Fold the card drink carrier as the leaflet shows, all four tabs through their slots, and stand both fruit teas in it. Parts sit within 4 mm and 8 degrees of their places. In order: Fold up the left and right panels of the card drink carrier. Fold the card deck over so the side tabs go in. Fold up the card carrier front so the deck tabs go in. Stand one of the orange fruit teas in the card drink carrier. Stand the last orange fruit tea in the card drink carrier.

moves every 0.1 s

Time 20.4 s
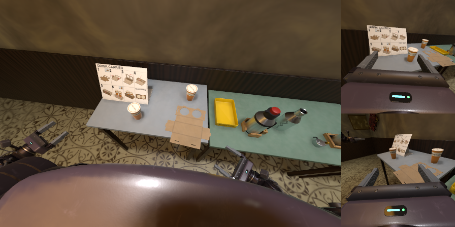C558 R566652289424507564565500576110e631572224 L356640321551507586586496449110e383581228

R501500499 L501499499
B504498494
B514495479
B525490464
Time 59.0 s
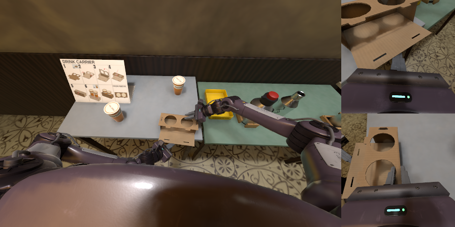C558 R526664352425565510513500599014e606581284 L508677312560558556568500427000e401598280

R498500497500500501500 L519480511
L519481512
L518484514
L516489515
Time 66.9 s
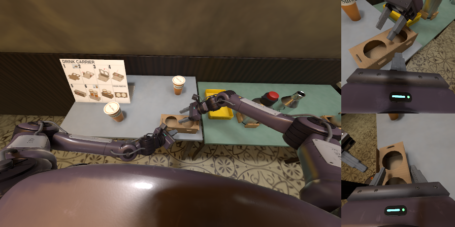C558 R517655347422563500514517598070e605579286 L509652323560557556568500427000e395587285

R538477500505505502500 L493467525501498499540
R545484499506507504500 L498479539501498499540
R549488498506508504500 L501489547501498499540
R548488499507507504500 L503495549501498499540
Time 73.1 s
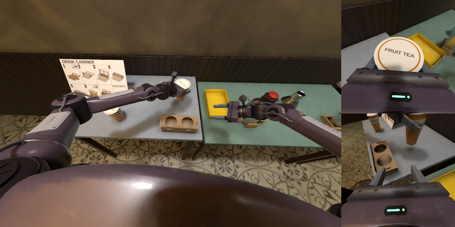C558 R562640347419550532537500593070e628569255 L523635388557550565575500434085e417582307

L509489451
L509491450
L509494450
L508496453e497503496
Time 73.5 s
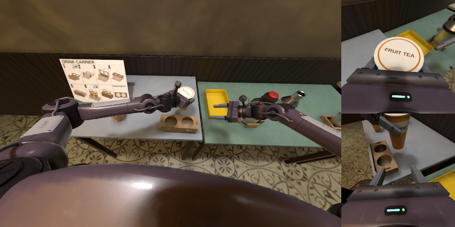C558 R562640347419550532537500593070e628569255 L527632367557550565575500434085e411584303

L508498456
L506501462
L505503467
L504504473500500500500
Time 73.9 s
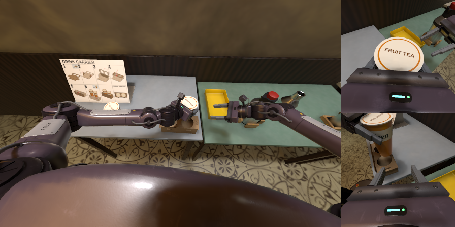C558 R562640347419550532537500593070e628570255 L530633351557550565575500434085e411586302

L502506480
L501505487
hold
hold
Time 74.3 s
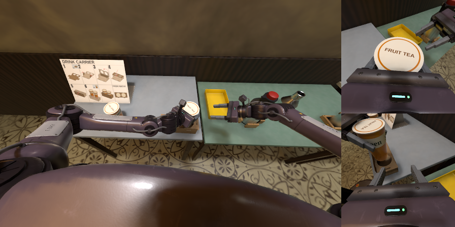C558 R562640347419550532537500593070e628570255 L531635345557550565575500434085e412588301

hold
L501507501
L503517502
L501526501
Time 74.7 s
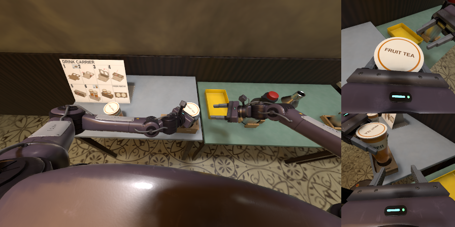C558 R562640348419550532537500593070e628570255 L532638346557550565575500434085e414589301

L499530499
L497529498
L497525497
L497518497
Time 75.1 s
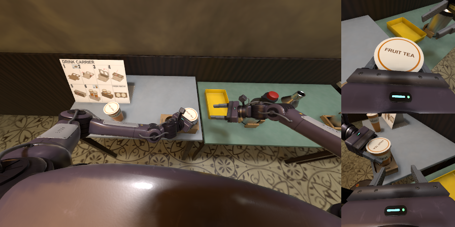C558 R562640347419550532537500593070e628570255 L532652346557550565575500434085e417593300

L498513497
L498505498
L498504498500500500525
hold
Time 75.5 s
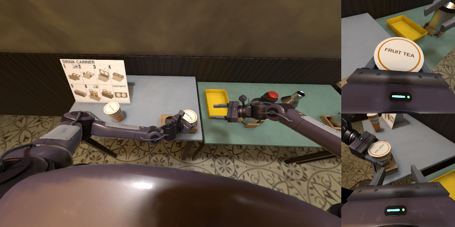C558 R562640348419550532537500593070e628570256 L532655346558549565575500434085e418595300

hold
hold
L499501500
hold
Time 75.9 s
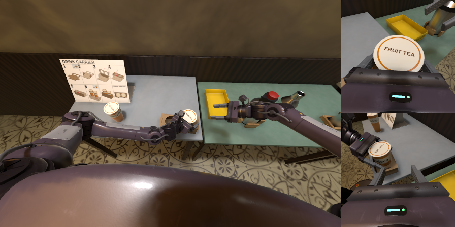C558 R562640348419550532537500593070e628570255 L532656346557550565575500434110e418595299

hold
hold
hold
L493490493
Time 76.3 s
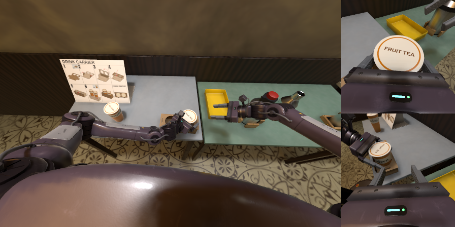C558 R562640348419550532537500593070e628570255 L531656345557550565575500434110e418595299

L486479486
L479471480
L473467478500500500500
L466466483
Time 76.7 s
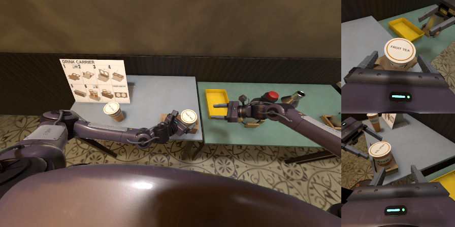C558 R562640348419550532537500593070e628570255 L521643337557550565575500434110e407589297

L460469491500499500500
L454476499499498500500
L449484505
L447491507500499500500
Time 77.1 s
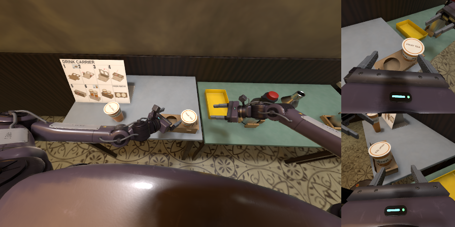C558 R562640348419550532537500593070e628570255 L501633337556551566576500435110e389576287

L447495507500498501500
L447497507
L446499507500499500500
L446500507500499500500
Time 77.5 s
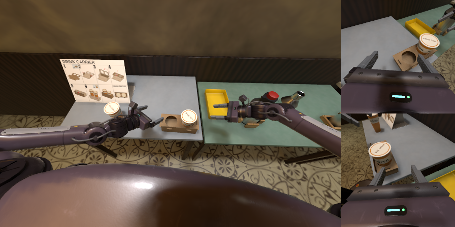C558 R562640348419550532537500593070e628570256 L480632340554551567578500437110e377562271

L447500507500498500500
L447500507
L447500507500499501500
L447501507499498501500
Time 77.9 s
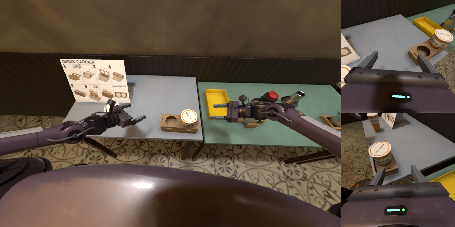C558 R562640348419550532537500593070e628570256 L453633344552552568579500439110e373551257

L447502507
L447504507500499500500e498491484
L447505507500499500500e499495486
L449506508500498501500
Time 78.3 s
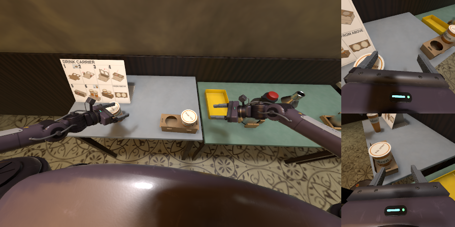C558 R562640348419550532537500593070e628570256 L432634347551552568580500440110e373546249

L452508506
L457507506500499500500
L462506505500499500500
L470505503
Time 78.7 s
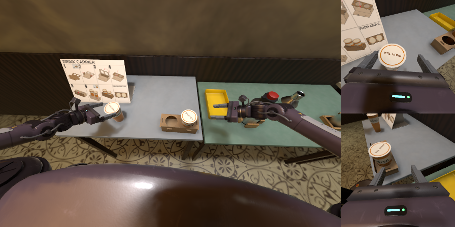C558 R562640348419550532537500593070e628570256 L411638350550553569581500442110e373545248

L477503502500499500500
L488502501
hold
L500499499
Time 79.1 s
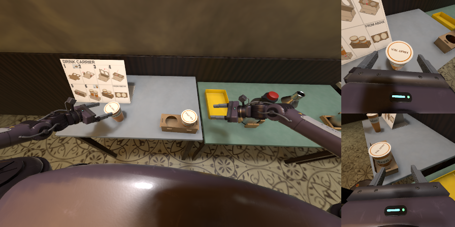C558 R562640348419550532537500593070e628570256 L406639350549553569581500442110e373545249

hold
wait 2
L501499499
L502499499
hold
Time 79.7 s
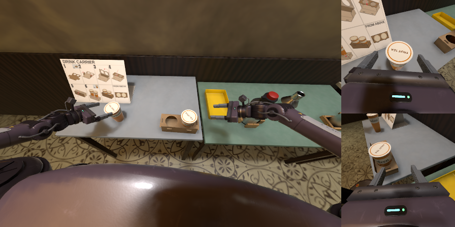C558 R562640348419550532537500593070e628570256 L407639350549553569582500442110e373545249

hold
hold
L505507503
L509516508
L511522512500501500500
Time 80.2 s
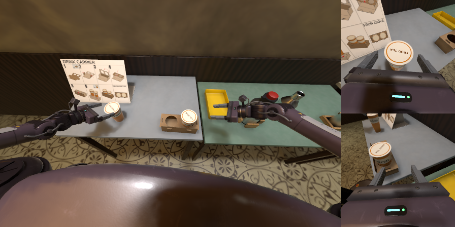C558 R562640348419550532537500593070e628570256 L408643353549553569581500442110e373548253

L512523514
L512521512
L510518510500500501500
L508515507
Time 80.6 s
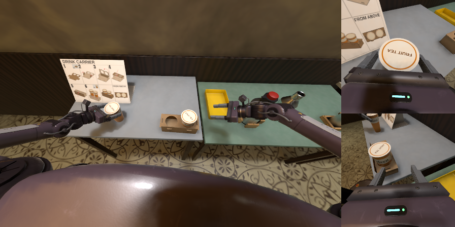C558 R562640348419550532537500593070e628570255 L413653358550553568581500441110e374555262

L506511505
L504505502
hold
L500499499
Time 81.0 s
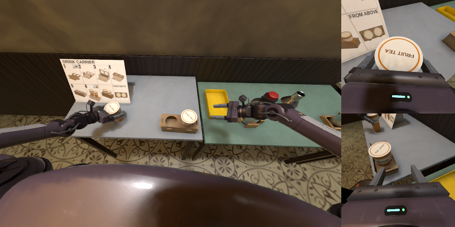C558 R562640348419550532537500593070e628570256 L415656360550553568581500441110e375558265

L500499499500500500472
hold
hold
hold
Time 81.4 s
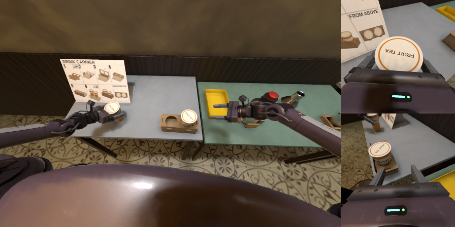C558 R562640348419550532537500593070e628570256 L415656360550553568581500441104e375558265

hold
hold
L500500499
hold
L500500499500500500495
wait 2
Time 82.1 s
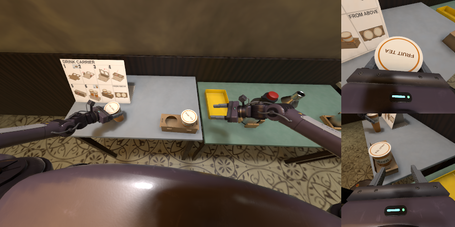C558 R562640348419550532537500593070e628570256 L415656360550553568581500441085e375558265

L502488499
L505476498
L515465498501503500500
R501499497500500500500 L526462494501506500500
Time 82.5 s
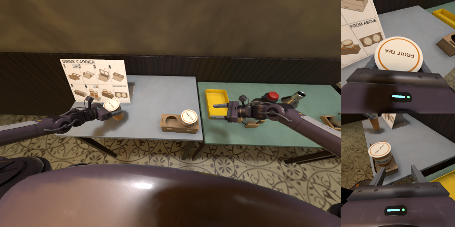C558 R562640348419550532537500593070e629570255 L419646359552554567579500439085e374554260

L537467493501507500500
L545475492500507500500
L548480492500508499500
L549483492501508499500
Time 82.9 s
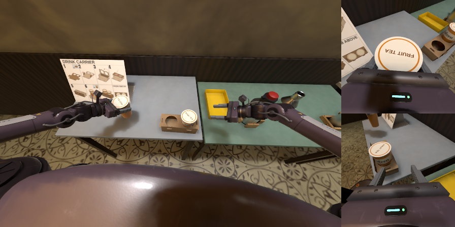C558 R562640348419550532537500593070e628570255 L439636356559554560572500430085e373551258

L549486491501508500500
L549487490500507500500
L550490490500507499500
L550493490500508499500
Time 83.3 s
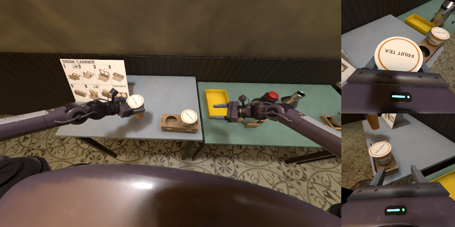C558 R562640347419550532537500593070e628570255 L458632353565553555565500424085e375554263

L550497490500508500500e508512526
L550498490500507500500
L550498490501507500500
L549500489500507500500
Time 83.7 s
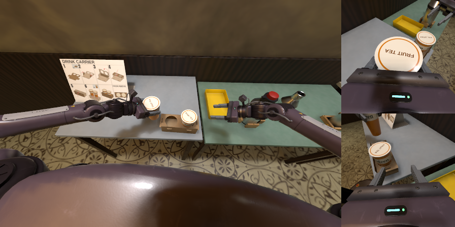C558 R562640347419550532537500593070e628570255 L483632349571553546554500416085e378560275

L545500490500507500500
L541500491500506500500
L535502493500504500500
L528503494500502499500e516508521
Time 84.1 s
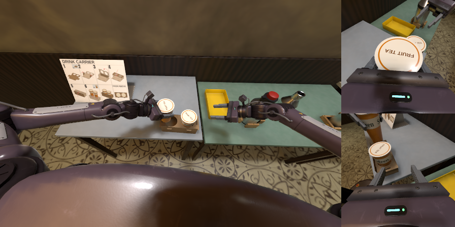C558 R562640347419550532537500593070e628569255 L501633346574554540547500412085e385566286

L521504495e514506517
L516504496e511507512
L508502496e507506506
L501499498e503503502
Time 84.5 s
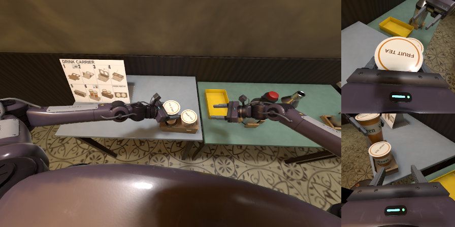C558 R562640347419550532537500593070e628570255 L507635345575553540547500412085e390569291

hold
hold
hold
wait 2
L498498499
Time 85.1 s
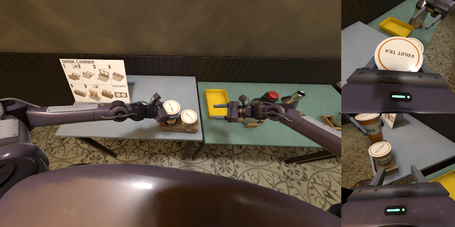C558 R562640347419550532537500593070e628569255 L507635346575553540547499412085e390569291

hold
hold
hold
L500507499
L500517499
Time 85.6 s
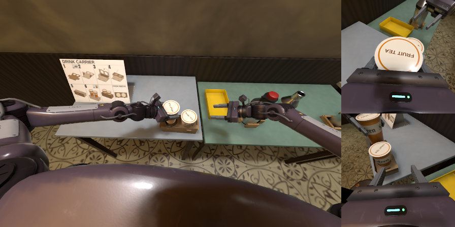C558 R562640347419550532537500593070e628570255 L507637346575553540547500412085e390569291

L500525498
L499529498
L499528499
L499523499
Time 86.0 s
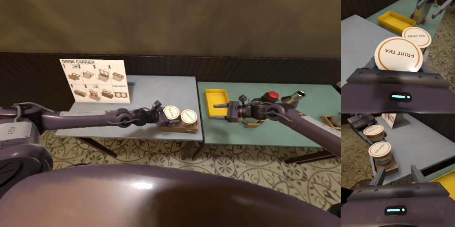C558 R562640347419550532537500593070e628569255 L507649346575553540547499412085e393575292

L499517498
L498512498
L499505498
L499502498500500501518
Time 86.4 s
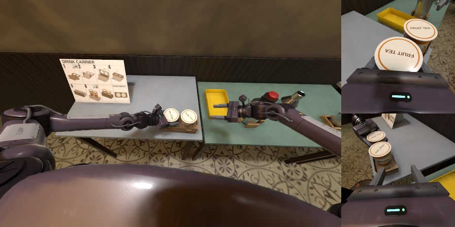C558 R562640347419550532537500593070e628570255 L507655346575553540547500412085e395578292

hold
hold
hold
hold
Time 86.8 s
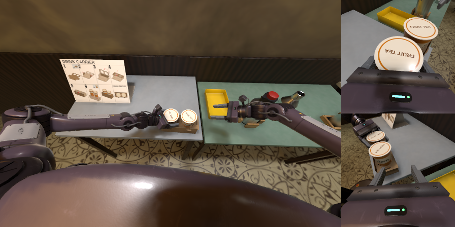C558 R562640347419550532537500593070e628570255 L507655346574553540547500412103e395578293

hold
hold
L499499499
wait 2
L493492496
